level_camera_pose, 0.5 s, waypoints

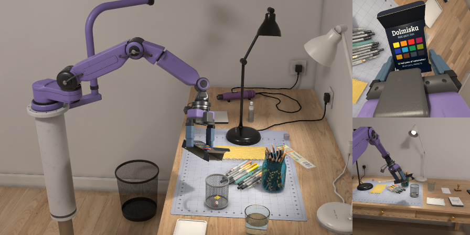R 69 792 1488, -6 86 -51, -72 -39 -58, 92. Camera 1718, -1 42 91, 100 2 0
R517698622494586449428461442092

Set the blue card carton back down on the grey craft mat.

R515717634507593463403498477090
